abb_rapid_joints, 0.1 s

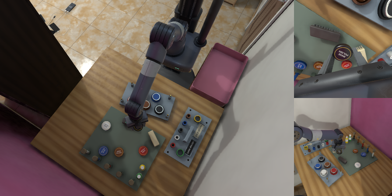R joints -1 52 62 8 58 -48, 655 41 89, 13 12 -98, -71 70 -1, 55. Torso joints 472. Base. Camera 824 168 1116, -31 -14 -94, -44 90 1
MoveAbsJ [-1.3,52.3,61.7,8.2,58.3,-48.0], vmax, fine, tool0;
g_MoveTo 54.9;
Set_torso [471.7];
Set_base [0.0,0.0,0.0];

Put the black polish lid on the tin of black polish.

MoveAbsJ [-3.5,46.2,72.7,8.5,53.4,-46.6], vmax, fine, tool0;
g_MoveTo 45.2;
Set_base [-0.1,-0.1,0.0];
